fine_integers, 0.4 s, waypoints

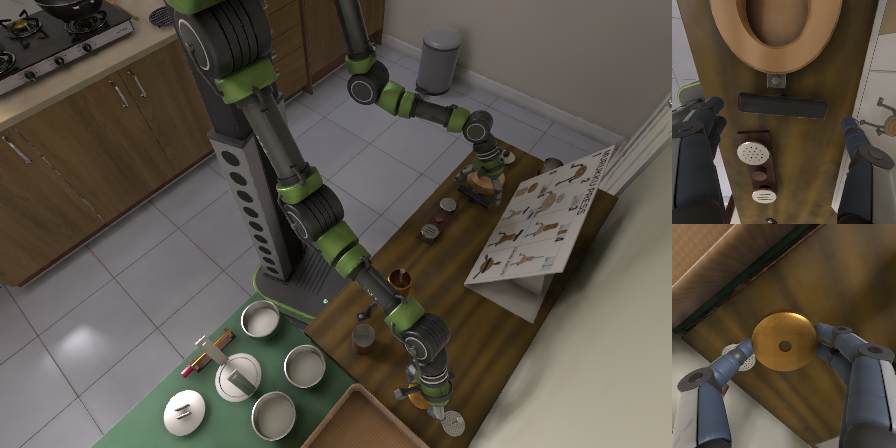R 613 -484 926, -1 0 -100, -70 71 0, 62, tips 0 -39 145, 12 40 147, -12 39 147. L 594 176 933, 0 0 -100, 94 -35 0, 126, tips 0 74 145, 12 -73 147, -12 -73 147. Base. Camera 516 -705 1901, -25 50 -83, 91 41 -3
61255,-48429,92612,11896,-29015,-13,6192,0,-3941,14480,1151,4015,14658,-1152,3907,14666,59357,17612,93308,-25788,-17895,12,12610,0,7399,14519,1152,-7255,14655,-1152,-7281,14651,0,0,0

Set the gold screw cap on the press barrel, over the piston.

55694,-40745,105935,14183,-28009,7,4722,0,-2189,14190,1151,2622,14514,-1152,2575,14475,59308,17658,93330,-25795,-17901,8,12610,0,7392,14524,1151,-7243,14692,-1152,-7227,14639,-6,2,-2
